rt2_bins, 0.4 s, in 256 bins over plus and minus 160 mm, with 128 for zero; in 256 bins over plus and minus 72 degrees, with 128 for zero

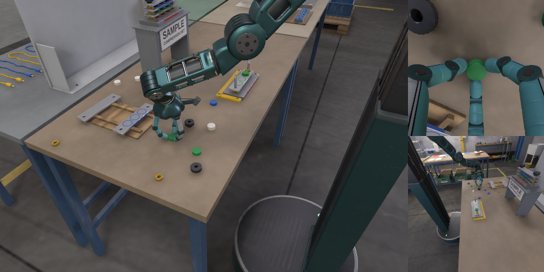R 482 152 820, 0 0 -100, -15 99 0, 28, tips 0 -23 152, 19 11 153, -19 11 153. Base. Camera 45 763 1442, 35 -68 -65, -90 -45 -2

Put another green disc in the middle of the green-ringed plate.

0 127 128 127 128 128 128 236 128 130 127 125 126 126 132 126 126 128 128 128
